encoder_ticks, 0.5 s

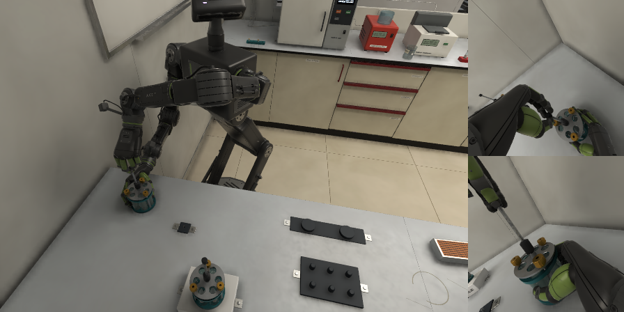R joints 13 8 -40 94 -4 -23 90, 515 85 36, 30 88 -36, 95 -28 12, 71, tips 15 11 124, 21 104 125, 4 91 126, -13 93 122, -27 93 108. L joints 118 17 -118 101 79 -82 116, 514 84 203, 0 0 -100, -83 -55 0, 5, tips 16 -35 124, 24 -56 125, 6 -55 125, -10 -40 64, -21 -39 58. Torso joints 451. Base. Camera 726 740 824, -54 -49 -69, -68 73 1
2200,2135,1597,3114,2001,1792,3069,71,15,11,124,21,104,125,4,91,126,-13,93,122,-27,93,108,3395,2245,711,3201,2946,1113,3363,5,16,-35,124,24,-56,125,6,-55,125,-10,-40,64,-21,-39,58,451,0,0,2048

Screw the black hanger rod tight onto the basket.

2201,2134,1596,3114,1999,1791,3067,56,15,35,121,22,94,128,4,82,125,-13,90,122,-27,93,108,3378,2443,726,3276,2906,1466,2733,0,17,-50,119,22,-48,123,6,-49,123,-10,-40,59,-21,-40,54,451,0,0,2048
